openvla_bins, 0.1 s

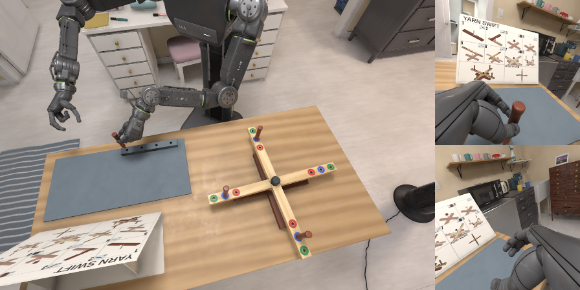R -524 -75 716, 50 84 20, -79 54 -30, 44, tips 12 11 104, 20 68 105, 5 68 105, -8 34 55, -17 33 50. L -367 -23 750, -78 43 45, -19 -86 47, 5, tips 12 -26 104, 13 -49 105, 6 -37 53, -8 -35 48, -18 -35 43. Base. Camera 767, 1 -48 -88

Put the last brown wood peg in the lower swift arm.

128 128 128 128 128 128 140 128 128 128 128 128 128 128 128 128 128 128 128 128 128 128 131 125 120 127 126 127 0 128 128 128 128 128 128 128 128 128 128 128 128 128 128 128 128 128 128
